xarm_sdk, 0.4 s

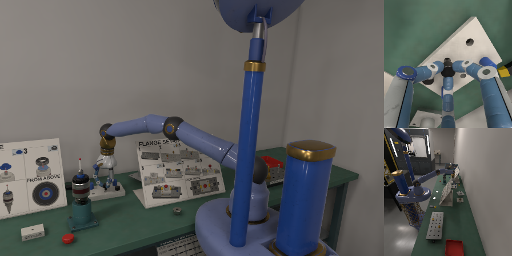R 604 374 64, 6 5 -100, 97 25 7, 17, tips 0 -16 146, 14 8 146, -15 9 146. Base. Camera -639 709 641, 82 -52 -23, -53 -85 5
arm.set_servo_cartesian([604.1, 374.2, 63.6, 176.2, -1.9, 104.4])
arm.set_gripper_position(104)
arm.move_thumb(0.0, -16.1, 145.9)
arm.move_index(14.4, 8.2, 145.8)
arm.move_middle(-14.9, 9.1, 145.8)
base.move(0.0, 0.0, 0.0)

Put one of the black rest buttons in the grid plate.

arm.set_servo_cartesian([541.2, 355.5, 97.2, 176.5, -2.0, 102.1])
arm.set_gripper_position(16)
arm.move_thumb(0.0, 3.6, 134.9)
arm.move_index(-10.3, -6.0, 128.9)
arm.move_middle(10.0, -6.5, 128.7)
